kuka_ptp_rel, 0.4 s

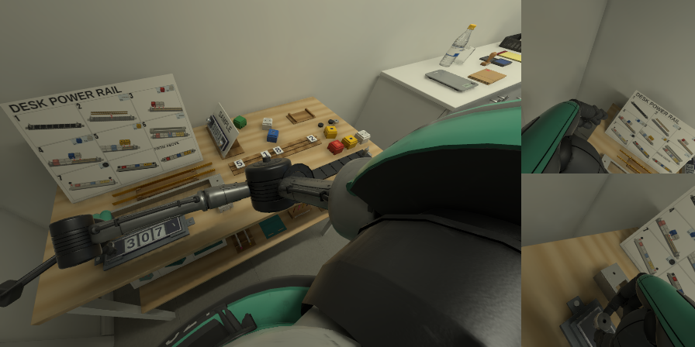R joints 53 1 -80 87 16 -79 65, 421 171 45, 1 0 -100, 95 30 1, 9, tips 15 30 124, 15 64 125, 7 45 63, -10 43 56, -22 42 51. L joints 73 112 -36 123 116 -62 81, 382 329 486, 34 -75 -57, -79 -55 25, 96, tips 15 12 123, 21 -106 124, 4 -106 125, -13 -107 122, -28 -104 102. Torso joints 336. Base. Head -34 49. Camera 82 -44 538, 51 -37 -78, -57 -82 2

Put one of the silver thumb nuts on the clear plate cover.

R: PTP_REL {A1 -0.24, A2 -0.12, A3 -0.18, A4 -0.53, A5 -0.25, A6 0.48, A7 0.05}
R: GRIP(0.0)
